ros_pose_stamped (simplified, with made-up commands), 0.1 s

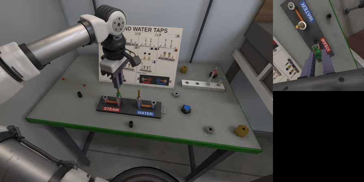R 614 136 168, 0 0 -100, -96 28 0, 17. Base. Head 8 46. Camera 250 12 517, 69 10 -72, 15 -99 0
pose: {position: {x: 0.6144, y: 0.1362, z: 0.1678}, orientation: {x: 0.601, y: -0.799, z: -0.001, w: 0.001}}
gripper: {position: 0.0165}
base: {forward: 0.0000, left: 0.0000, turn_left: 0.000}
head: {pan: 0.148, tilt: 0.801}

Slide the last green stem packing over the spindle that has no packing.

pose: {position: {x: 0.6260, y: 0.0854, z: 0.1708}, orientation: {x: 0.605, y: -0.796, z: -0.001, w: 0.001}}
gripper: {position: 0.0102}
base: {forward: -0.0001, left: 0.0000, turn_left: 0.000}
